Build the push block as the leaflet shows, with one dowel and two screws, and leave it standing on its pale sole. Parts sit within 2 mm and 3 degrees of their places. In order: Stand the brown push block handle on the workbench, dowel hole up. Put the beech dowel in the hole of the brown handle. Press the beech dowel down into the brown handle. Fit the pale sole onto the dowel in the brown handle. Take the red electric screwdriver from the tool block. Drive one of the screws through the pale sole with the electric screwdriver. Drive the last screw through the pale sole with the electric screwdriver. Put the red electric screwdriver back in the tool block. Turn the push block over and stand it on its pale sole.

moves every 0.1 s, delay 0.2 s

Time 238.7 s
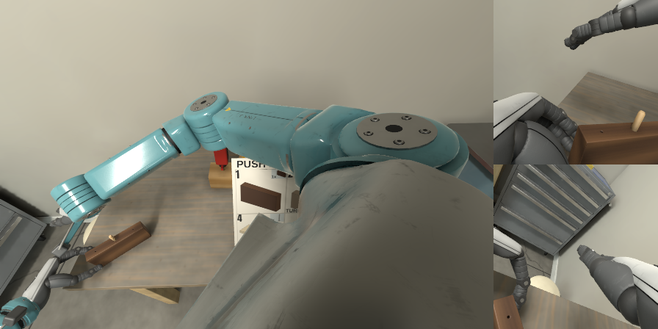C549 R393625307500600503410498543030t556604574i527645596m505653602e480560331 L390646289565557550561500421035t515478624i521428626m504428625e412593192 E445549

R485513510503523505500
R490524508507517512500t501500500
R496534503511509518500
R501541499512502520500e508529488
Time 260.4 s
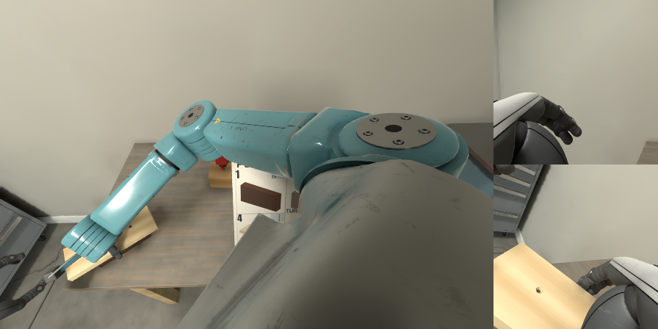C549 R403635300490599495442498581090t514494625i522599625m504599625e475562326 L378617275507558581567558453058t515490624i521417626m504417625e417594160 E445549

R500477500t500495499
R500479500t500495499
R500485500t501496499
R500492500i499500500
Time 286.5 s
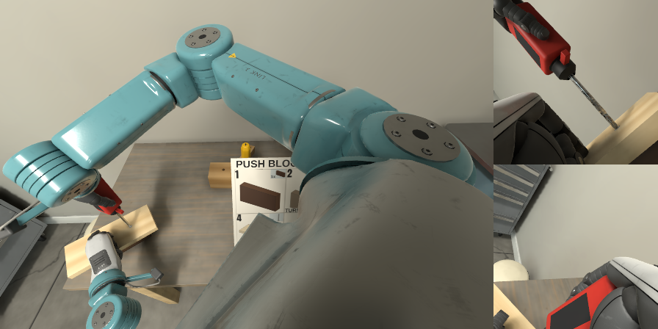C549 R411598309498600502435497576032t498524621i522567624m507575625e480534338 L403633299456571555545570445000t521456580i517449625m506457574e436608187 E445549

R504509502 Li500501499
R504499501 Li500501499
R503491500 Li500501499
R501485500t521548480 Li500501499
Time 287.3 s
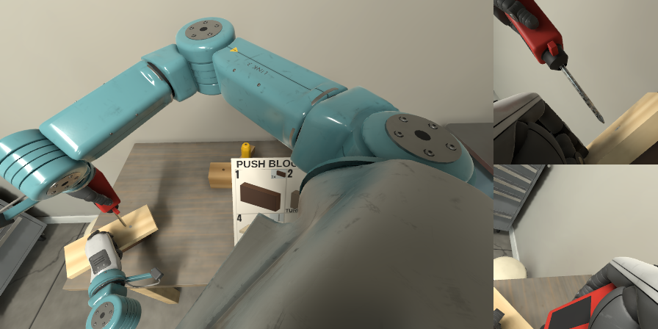C549 R412593308500600502436499577035t502520622i516568624m504572625e481532338 L403633299456571555545570445000t521456580i517449625m506457574e437608187 E445549

Li500502499
hold
Rt515548479
R499501500
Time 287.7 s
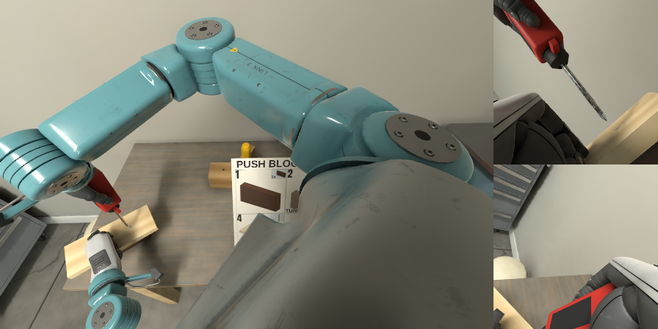C549 R412593308501600502436499577034t499521622i516568624m504572625e481532338 L403633299456571555545570445000t521456580i517449625m506457574e437608186 E445549

Rt514548480m501484494
hold
hold
R507497509
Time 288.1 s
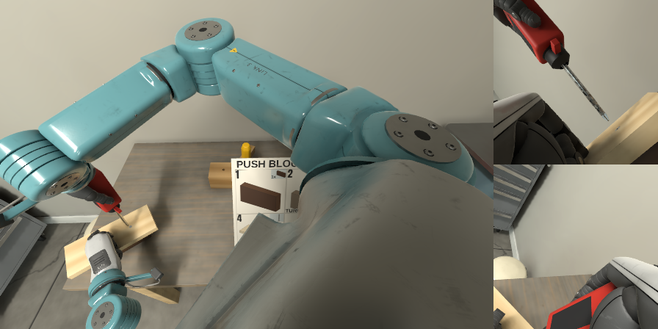C549 R412594308501600502436499577034t497521621i517567624m504573625e481532338 L403633299456571555545570445000t521456580i517449625m506457574e437608186 E445549

R517494519
R527490530501500500500e532491522
R533489536e540489524
R537488539e549490525
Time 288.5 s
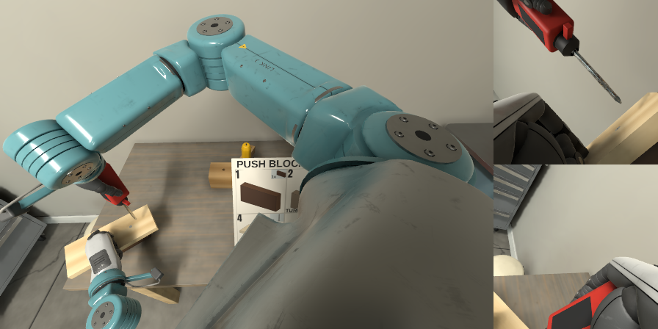C549 R417592313500600502436499577033t496522621i517567624m505573625e485531341 L403633299456571555545570445000t521456580i517449625m506457574e437608187 E445549

R538488540500500499500e552495522
R537487540501500499500e555495519
R537489540e554496513 Li500501499
R537489540t517547481 Li500501499
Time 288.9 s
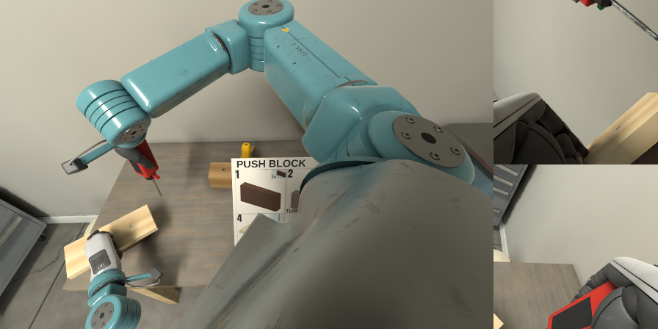C549 R433587330500600503436498577033t495522621i517567624m505573625e505527351 L403632299456571555545570445000t521456580i517449625m506457574e437608186 E445549

R538491541501500499500 Li500501499
R538495541 Li500501499
R537498541501500499500 Li500501499
R538503541 Li500501499
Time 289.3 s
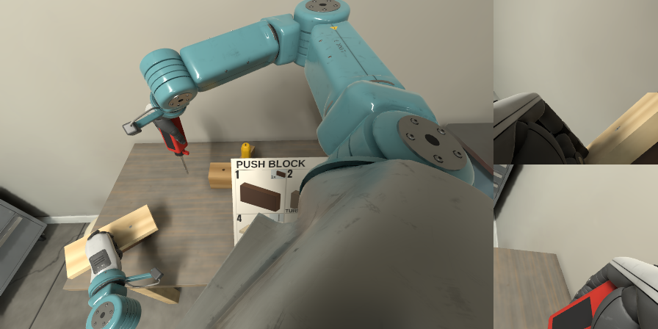C549 R449583347501600504436498577032t494522620i517566624m505573625e529528355 L403633299456571555545570445000t521456580i517449625m506457574e437608187 E445549

R538508540 Li500501499
R537512540501501499500 Li500501499
R536513539 Li500501499
R536514539501500499500 Li500501499
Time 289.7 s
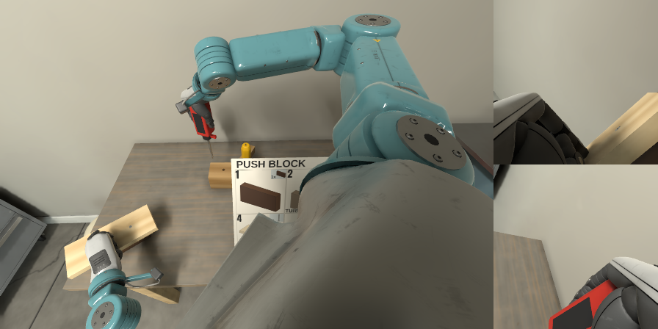C549 R465585364502600504436498577032t492523620i517566624m505573625e551533352 L403633299456571555545570445000t521456580i517449625m506457574e437608186 E445549

R537515539 Li500501499
R537515540 Li500501499
R536515539501500500500 Li500501499
R533517536e517506488 Li500501499
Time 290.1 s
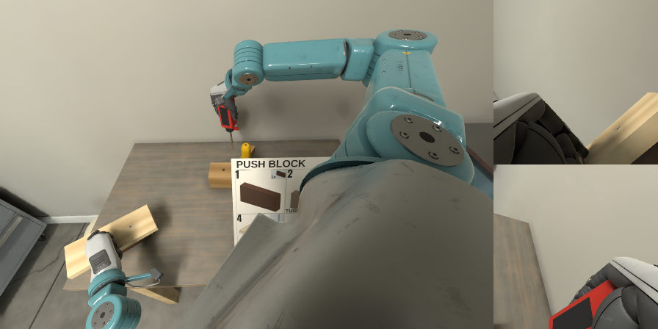C549 R481592380502600505436497577032t492523620i517566624m505573625e566537346 L403633299456571555545570445000t521456580i517449625m506457574e437608186 E445549

R528520530e511506492 Li500501499
R517523518 Li500501499
R506522507t521546483m500482494 Li500501499
R500514501501500499500 Li500501499
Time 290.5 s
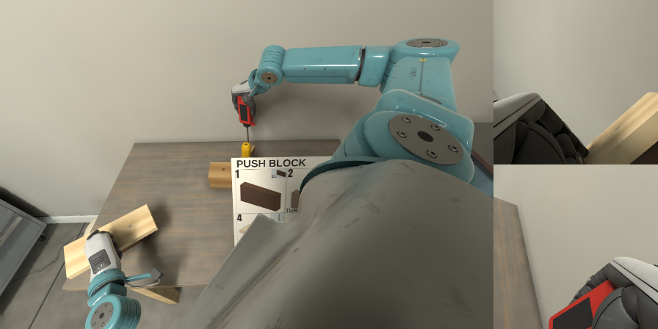C549 R494599394502600506436497577032t492523620i517566624m505573625e573538342 L403632299456571555545570445000t521456580i517449625m506457574e437608186 E445549

Li500501499
Li500501499
Li500501499
Rt521547482 Li500501499
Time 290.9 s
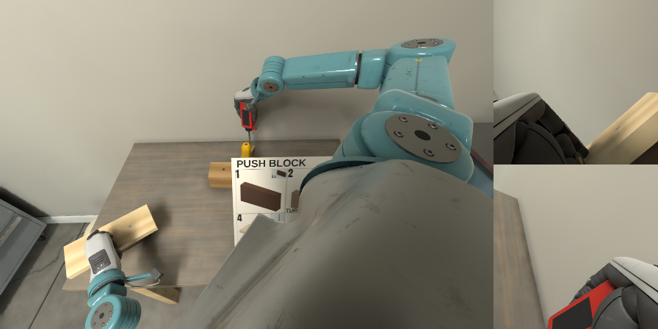C549 R495604395503600507436497577032t493522620i517566624m505573625e573539342 L403632299456571555545570445000t521456580i517449625m506457574e437608186 E445549

Li500501499
Li500501499
R499499500 Li500501499
Li500501499
Li500501499
R499499500 Li500501499
Li500501499
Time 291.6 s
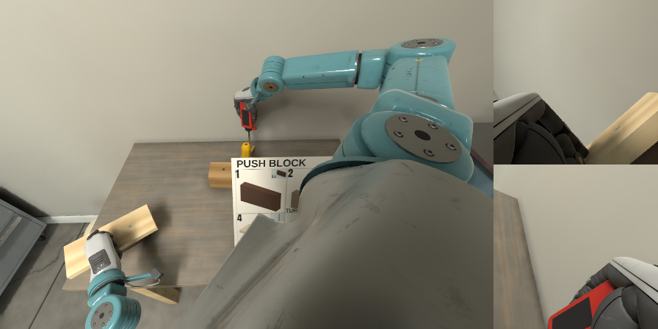C549 R495604395503600507436497577032t493522620i517566624m505573625e573539342 L403632299456571555545570445000t521456580i517449625m506457574e437608186 E445549

Li500501499
R499499500500500501500 Li500501499
R498499499499500502500
R498499498499500503500
R499499498499500503500
R499500498499500502500 Li500502499
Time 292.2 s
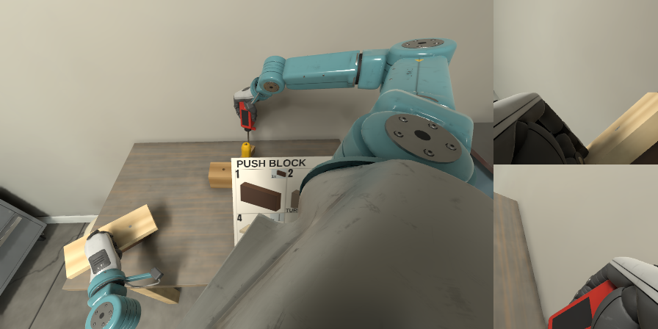C549 R495604394501600506436496577032t494522620i517566624m505573625e573539342 L403632299456571555545570445000t521456580i517449625m506457574e437608186 E445549

hold
R499499500
hold
hold
R500501499t522547482i503473489
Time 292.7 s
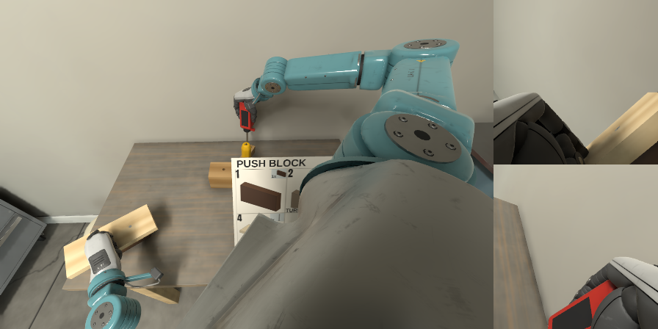C549 R494604394498600505436495577032t494522620i517566624m505573625e574539341 L403632299456571555545570445000t521456580i517449625m506457574e437608186 E445549

R501502498
R501503498
R500503499
R499504500
R499504501
